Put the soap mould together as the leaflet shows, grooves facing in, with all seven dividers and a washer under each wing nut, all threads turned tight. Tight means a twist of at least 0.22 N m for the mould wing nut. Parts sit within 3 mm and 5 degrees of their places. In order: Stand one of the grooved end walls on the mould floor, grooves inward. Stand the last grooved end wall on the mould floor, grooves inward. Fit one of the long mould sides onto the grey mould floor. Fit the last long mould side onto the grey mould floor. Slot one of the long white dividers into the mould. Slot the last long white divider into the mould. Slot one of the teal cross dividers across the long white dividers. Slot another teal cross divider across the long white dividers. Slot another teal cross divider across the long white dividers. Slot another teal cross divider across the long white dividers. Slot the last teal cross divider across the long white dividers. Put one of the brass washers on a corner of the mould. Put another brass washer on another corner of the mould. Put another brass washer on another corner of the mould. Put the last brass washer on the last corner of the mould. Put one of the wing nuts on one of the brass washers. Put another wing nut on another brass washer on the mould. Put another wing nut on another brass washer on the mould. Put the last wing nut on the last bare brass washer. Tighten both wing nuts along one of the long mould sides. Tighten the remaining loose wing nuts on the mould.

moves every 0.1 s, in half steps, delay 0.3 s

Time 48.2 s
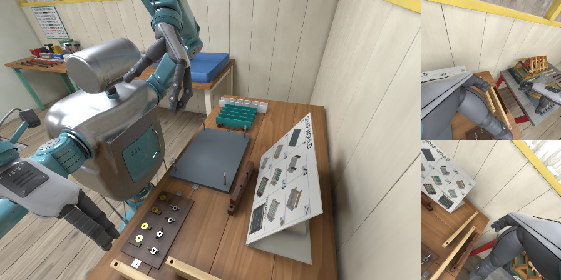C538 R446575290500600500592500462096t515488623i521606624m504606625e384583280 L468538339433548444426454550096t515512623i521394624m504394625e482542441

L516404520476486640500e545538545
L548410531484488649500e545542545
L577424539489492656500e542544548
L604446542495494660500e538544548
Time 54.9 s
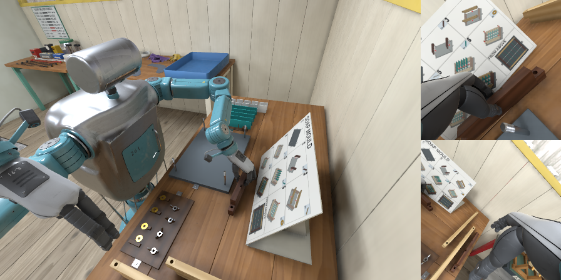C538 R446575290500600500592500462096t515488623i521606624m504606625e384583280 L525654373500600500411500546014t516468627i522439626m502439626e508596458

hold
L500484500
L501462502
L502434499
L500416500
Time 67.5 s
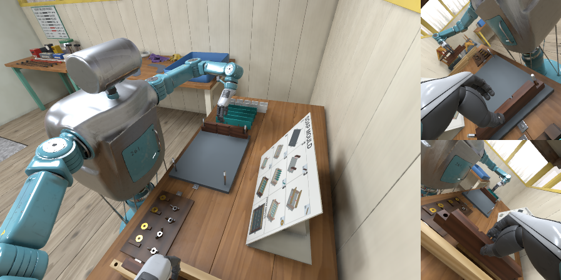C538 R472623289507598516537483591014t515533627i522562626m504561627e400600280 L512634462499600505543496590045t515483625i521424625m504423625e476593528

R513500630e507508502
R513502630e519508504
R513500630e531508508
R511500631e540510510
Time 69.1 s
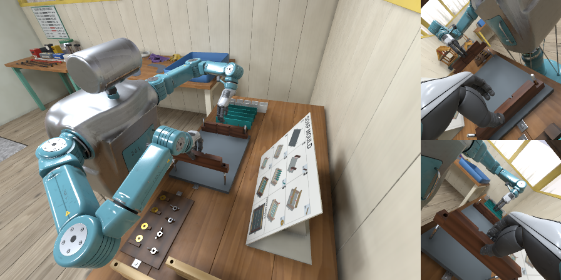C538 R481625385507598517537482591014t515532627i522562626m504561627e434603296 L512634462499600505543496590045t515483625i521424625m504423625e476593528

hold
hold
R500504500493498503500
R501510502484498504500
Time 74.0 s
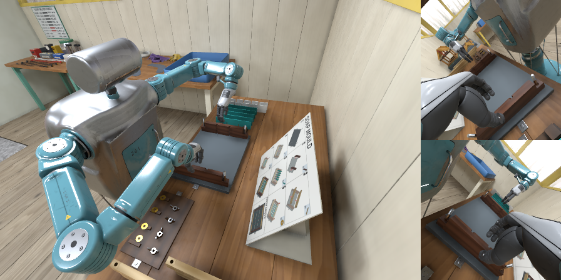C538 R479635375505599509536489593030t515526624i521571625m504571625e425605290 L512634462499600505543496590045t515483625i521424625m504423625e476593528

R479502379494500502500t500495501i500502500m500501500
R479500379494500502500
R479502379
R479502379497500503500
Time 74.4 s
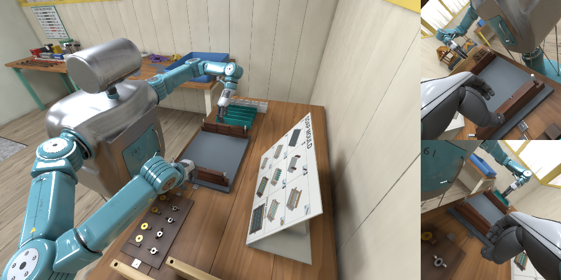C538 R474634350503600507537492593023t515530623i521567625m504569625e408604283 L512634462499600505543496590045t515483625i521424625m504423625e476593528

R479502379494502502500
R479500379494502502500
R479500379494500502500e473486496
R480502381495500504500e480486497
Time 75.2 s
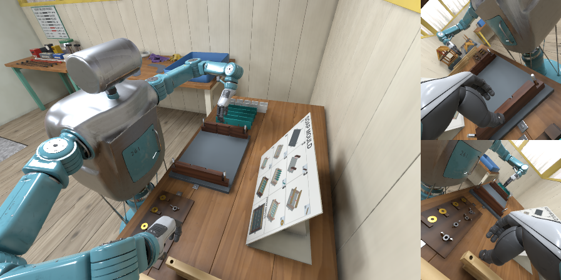C538 R466634300501600502537498593030t515524624i521570625m504570625e390600279 L512634462499600505543496590045t515483625i521424625m504423625e476593528

R497544482
R499524498
R500508500
hold
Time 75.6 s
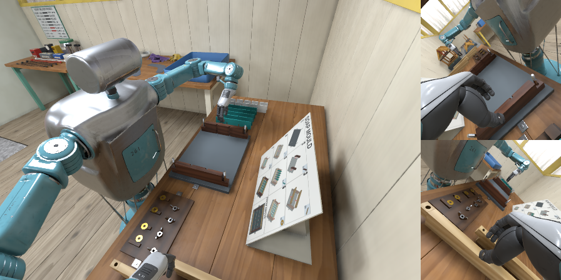C538 R463642286500600501537499593030t515524624i521570625m504570625e390602279 L512634461499600505543496590045t515483625i521424625m504423625e476593528

hold
hold
R500510500500502500500
R500522500
R500536500
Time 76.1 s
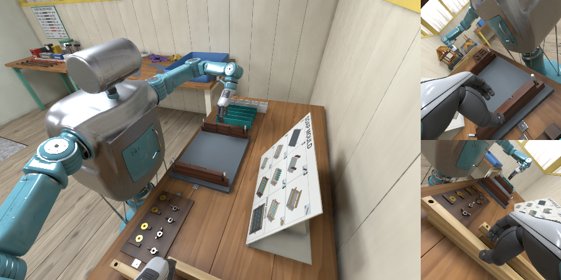C538 R463644286500600500537500593030t515524624i521570625m504570625e390603279 L512634462499600505543496590045t515483625i521424625m504423625e476593528

R502542499498502501500
R500540500
R500530500500500500500
R500516500
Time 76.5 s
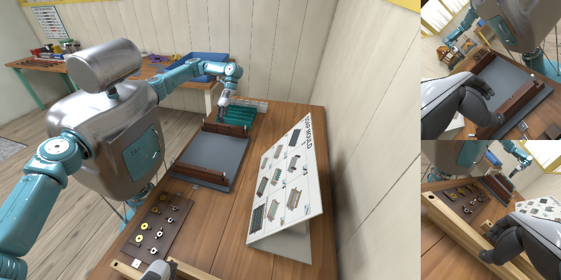C538 R463651286500600500539500592030t515524624i521570625m504570625e389604280 L512634462499600505543496590045t515483625i521424625m504423625e476593528

R501506502
hold
hold
hold
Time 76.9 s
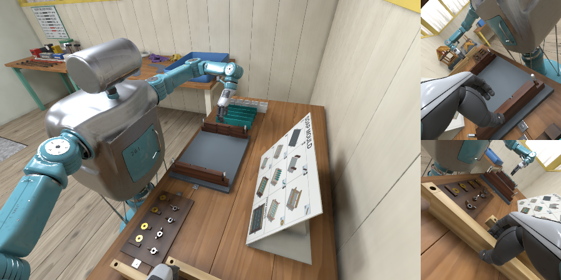C538 R463655286500600500538500592030t515524624i521570625m504570625e389606280 L512634462499600505543496590045t515483625i521424625m504423625e476593528

Rt502517500i501490501m500489502
Rt502519499m500487499
Ri500488499m500485497
Rt501516496i499484496m500482492
Rt502525492i498483495m501482492
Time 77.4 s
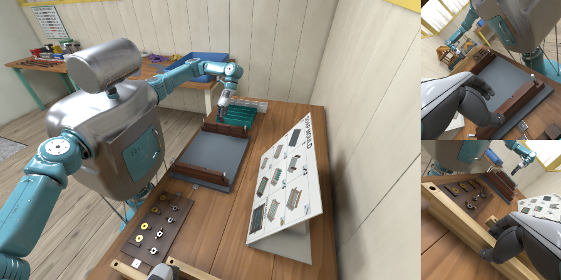C538 R463655286500600500539500592016t516533625i522564626m504564627e389606280 L512634462499600505543496590045t515483625i521424625m504423625e476593528

Rt503531489m501483492
Rt502534488
Rt502535487
Rt501535486
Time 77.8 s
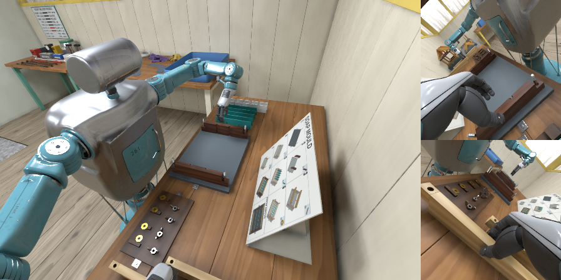C538 R463655286500600500538500592014t516531626i521560626m504560626e389606280 L512634462499600505543496590045t515483625i521424625m504423625e476593528

hold
hold
R501482497
R501462497
R500434500
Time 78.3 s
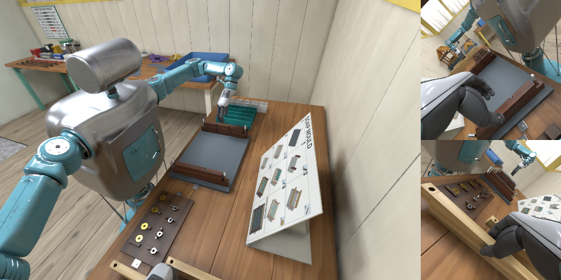C538 R463655286500600500538500592014t515532626i521561626m503561626e389606280 L512634462499600505543496590045t515483625i521424625m504423625e476593528

R501416502e503472497
R501406504
R500410511500496500500
R499420537500484500500
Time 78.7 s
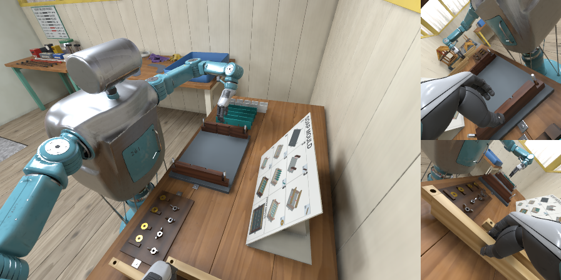C538 R463645286500600500538500592014t515532626i521561627m503561626e390602279 L512634461499600505543496590045t515483625i521424625m504423625e476593528

R500434568500470500500
R501460598501456502500
R500484618501448502500
R499498627501444502500e553504510
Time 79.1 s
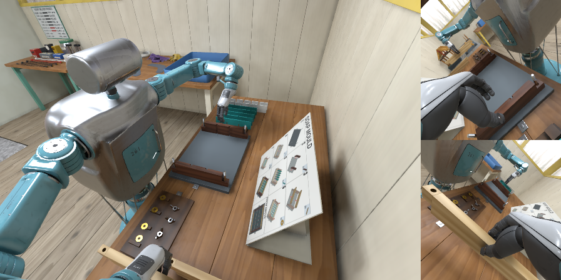C538 R463627293500600499528500596014t515532626i521561627m503561626e394598279 L512634461499600505543496590045t515483625i521424625m504423625e476593528

R499500627502444499500e561502513
R499498627502444499500
R499500627502444499500
R500498629501444502500
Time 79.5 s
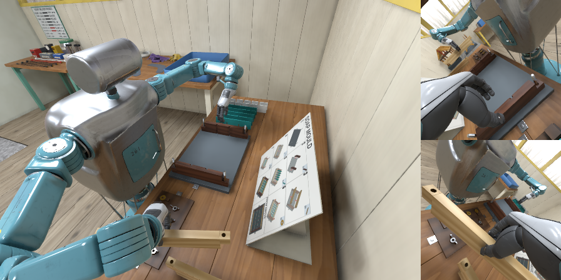C538 R463625315500600499495501600014t515532626i521561627m503561626e405599281 L512634461499600505543496590045t515483625i521424625m504423625e476593528

R500498629501446502500
R499498627502446499500e600500560
R499500627502444499500e600496571
R499498627502444499500e601494585
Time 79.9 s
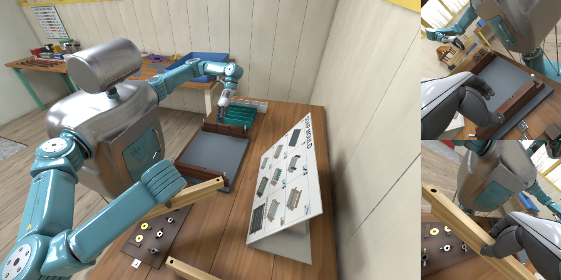C538 R463625341500600499456501590014t515532626i521561627m503561626e424601289 L512634461499600505543496590045t515483625i521424625m504423625e476593528

R499500625501446502500e595496598
R499498616501450502500e581480600
R497498604502456499500e561458588
R498498578502466499500e540454566
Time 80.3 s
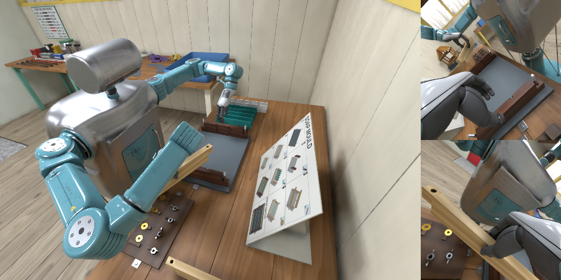C538 R463625368500600500425500566014t515532626i521561627m503561626e445600307 L512634462499600505543496590045t515483625i521424625m504423625e476593528

R500498551502478499500e527470548
R501498525502488499500e514490527
Re503498507
R500498500
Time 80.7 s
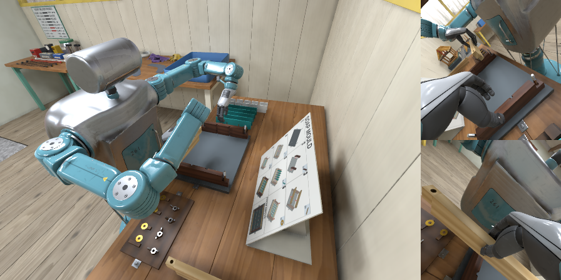C538 R463625387499600499409500541014t515532626i521561627m503561626e455592322 L512634462499600505543496590045t515483625i521424625m504423625e476593528

hold
hold
hold
hold
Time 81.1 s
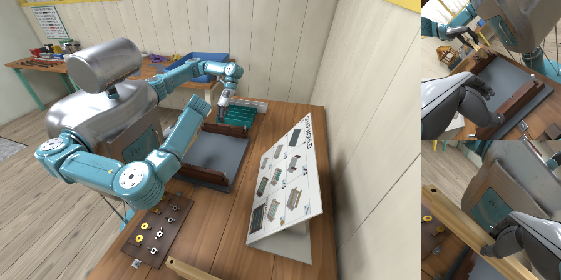C538 R463625389500600500408500538014t515532626i521561627m503561626e455592323 L512634462499600505543496590045t515483625i521424625m504423625e476593528

B500501500
B498508500
B495521500
B492536501
B489547501
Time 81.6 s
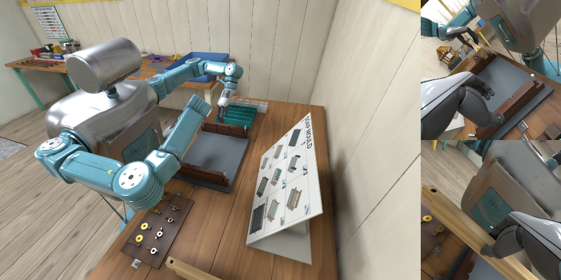C538 R463625389500600500408500538014t515532626i521561627m503561626e455592324 L512634462499600505543496590045t515483625i521424625m504423625e476593529

B487554501
B486557501
B487555502
B489548501
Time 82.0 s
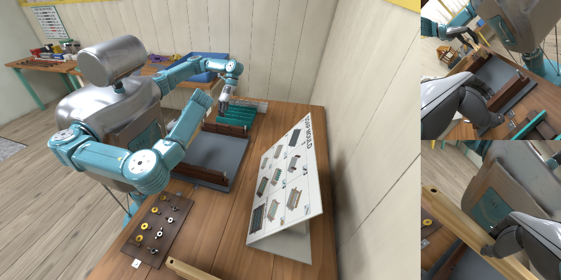C538 R466625406500600500408500538014t515532626i521561627m503561626e459592343 L515634479499600505543496590045t515483625i521424625m504423625e479593548

B491538501
B494525500
B497511500
hold
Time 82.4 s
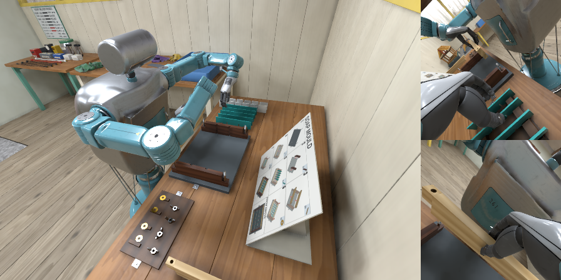C538 R470625432500600500407500538014t515532626i521561627m503561626e463592365 L519634505499600505542496591045t515483625i521424625m504423625e482593571

hold
hold
hold
hold
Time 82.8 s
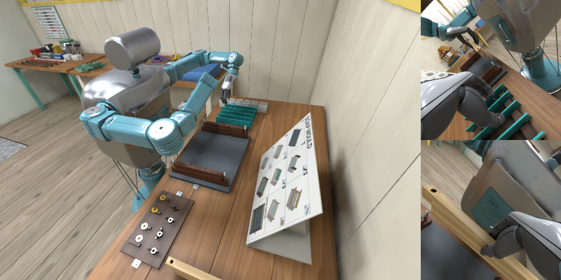C538 R470625434500600500407500538014t515532626i521561627m503561626e463592368 L519634507499600505542496591045t515483625i521424625m504423625e482593573

hold
R498512501497498499500
R497526503495498498500
R497536503495498498500
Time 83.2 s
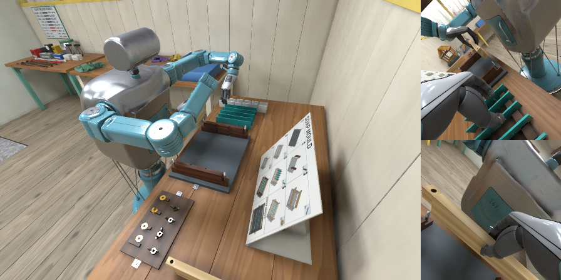C538 R470625434500600500407500538014t515532626i521561627m503561626e463592368 L519634507499600505542496591045t515483625i521424625m504423625e482593573

R496538501495498498500
R496538501497498497500
R498534501497498497500
R500532500
